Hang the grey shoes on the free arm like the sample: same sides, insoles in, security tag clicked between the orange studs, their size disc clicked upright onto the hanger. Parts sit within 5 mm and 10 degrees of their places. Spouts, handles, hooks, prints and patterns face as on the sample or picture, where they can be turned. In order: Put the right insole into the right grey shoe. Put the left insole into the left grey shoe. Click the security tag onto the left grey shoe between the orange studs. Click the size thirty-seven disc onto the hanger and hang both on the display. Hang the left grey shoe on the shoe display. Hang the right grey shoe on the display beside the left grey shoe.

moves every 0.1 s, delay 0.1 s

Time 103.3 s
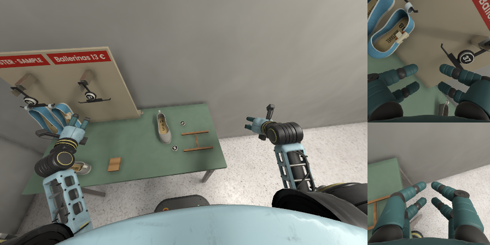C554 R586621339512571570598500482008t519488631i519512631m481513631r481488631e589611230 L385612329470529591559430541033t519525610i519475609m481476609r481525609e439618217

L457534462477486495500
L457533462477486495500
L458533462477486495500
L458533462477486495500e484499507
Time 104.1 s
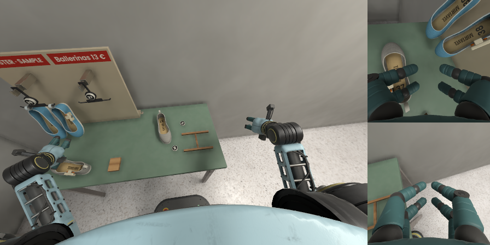C554 R586621338512571570598500482008t519488631i519512631m481513631r481488631e589611230 L358634305454570555534456583033t519525610i519475609m481476609r481525609e432618219

L466527469481488497500e480496510
L473521475485490497500
L480515482489493498500
L489508489493496499500
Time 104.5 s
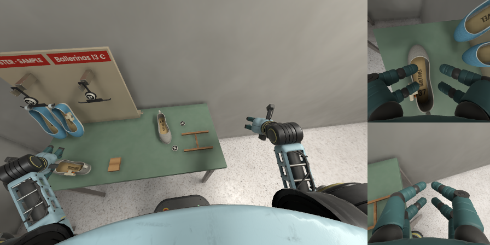C554 R586621339512571570598500482008t519488631i519512631m481513631r481488631e589611230 L348643296452580535522472594033t519525610i519475609m481476609r481525609e426617222

hold
hold
hold
hold
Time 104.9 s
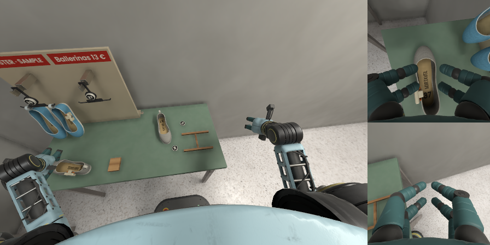C554 R586621338512571570598500482008t519488631i519512631m481513631r481488631e589611230 L346645294452582530519477595033t519525610i519475609m481476609r481525609e424616223

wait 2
Lt500502502i500498503m500498503r500502503
Lt500511512i500489513m500489513r500511513
Lt500524519i500475520m500474520r500525520
Lt500532517i500466518m500465518r500534518
Lt500529509i500470510m500470510r500530510
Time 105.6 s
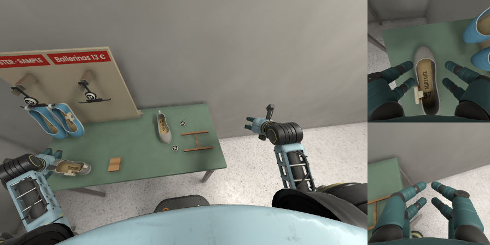C554 R586621339512571570598500482008t519488631i519512631m481513631r481488631e589611230 L346645294452582530519477595066t519542626i519460625m481460625r481540625e424616223

Li500483504m500484504r500517504
Lt500508500i500491500m500491500r500509500
Li500496500m500496500
hold
L499501500499499499500t500497501i500504501m500504501r500496501
